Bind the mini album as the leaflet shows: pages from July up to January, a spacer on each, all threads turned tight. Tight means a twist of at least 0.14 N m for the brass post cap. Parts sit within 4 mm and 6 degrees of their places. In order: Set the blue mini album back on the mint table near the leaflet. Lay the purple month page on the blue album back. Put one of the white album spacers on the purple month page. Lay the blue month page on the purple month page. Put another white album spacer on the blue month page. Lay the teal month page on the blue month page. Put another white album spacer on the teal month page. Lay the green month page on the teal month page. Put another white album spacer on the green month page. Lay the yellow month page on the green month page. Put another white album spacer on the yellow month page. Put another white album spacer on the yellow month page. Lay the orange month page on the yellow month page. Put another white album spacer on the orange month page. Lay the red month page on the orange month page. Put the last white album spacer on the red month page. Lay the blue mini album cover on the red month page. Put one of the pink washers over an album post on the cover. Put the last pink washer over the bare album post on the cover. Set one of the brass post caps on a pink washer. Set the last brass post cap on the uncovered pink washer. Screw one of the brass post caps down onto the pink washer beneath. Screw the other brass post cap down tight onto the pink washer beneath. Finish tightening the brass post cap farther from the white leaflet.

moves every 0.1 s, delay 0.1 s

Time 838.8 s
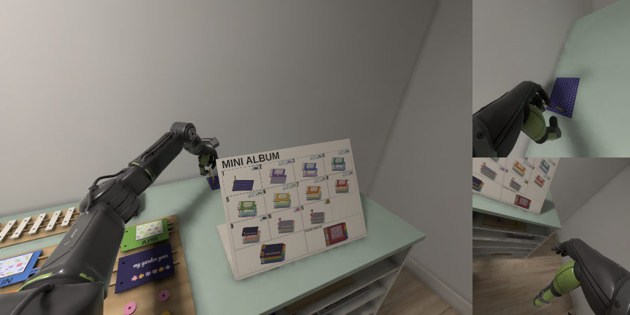C527 R604582273500600500524500597096t515488623i521606624m504606625r487607622l472604602e621573188 L471604427500600499456499410014t517475606i518434607m506457573r490460566l479461559e430570337 E533527

L505501506t500499500i500498500r500500501l500500501
L502500501501500500500i500499500m500500501
hold
hold
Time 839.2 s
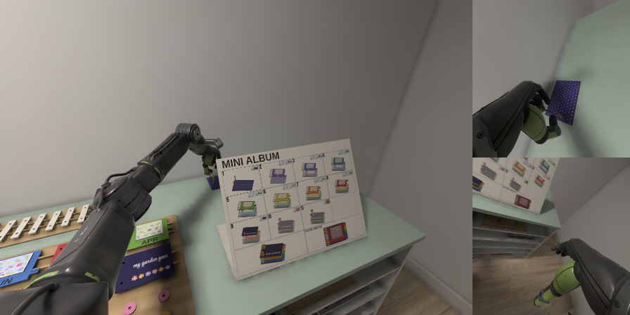C527 R604582273500600500524500597096t515488623i521606624m504606625r487607622l472604602e621573188 L473605429500600500456500410013t517473606i518433607m506456574r490460566l479461560e435569338 E533527

hold
hold
L500498499
L499498499
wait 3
L499503498
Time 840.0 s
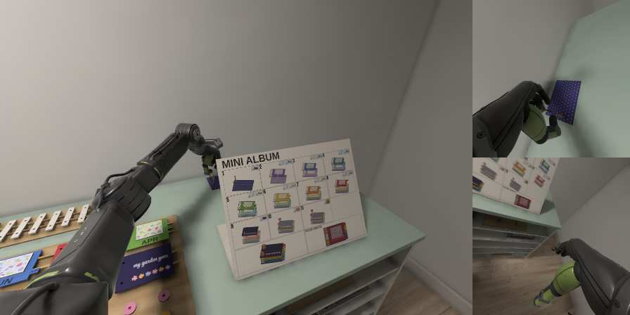C527 R604582273500600500524500597096t515488623i521606624m504606625r487607622l472604602e621573188 L473605429500600500456500410013t517473606i518433607m506456574r490460566l479461560e435569338 E533527

L498508498
L497514498
L498517498
L499517498
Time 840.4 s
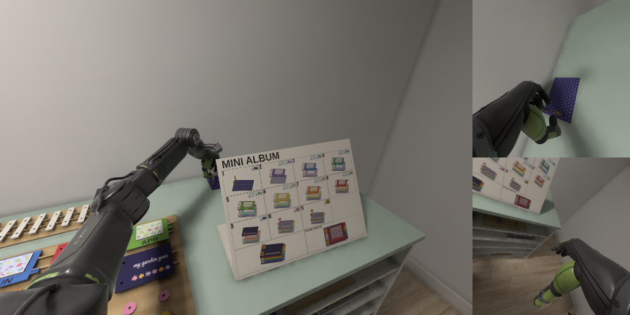C527 R604582273500600500524500597096t515488623i521606624m504606625r487607622l472604602e621573188 L472610429500600500456500410013t517473606i518433607m506456574r490460566l479461560e434571338 E533527

L500516499
L500513499
L500509499
L500504499
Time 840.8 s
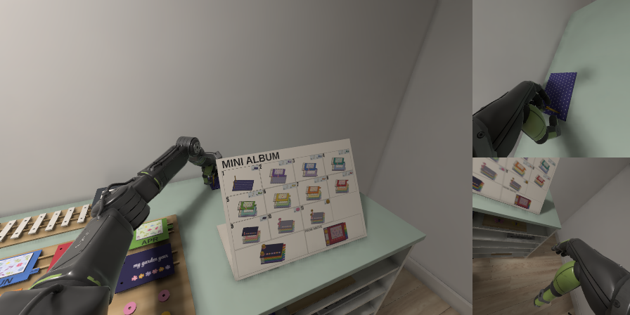C527 R604582273500600500524500597096t515488623i521606624m504606625r487607622l472604602e621573188 L472617429500600500456500410013t517473606i518433607m506456574r490460566l479461560e434574337 E533527

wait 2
Lt500495500i500505500
hold
L500499499
Li500505500
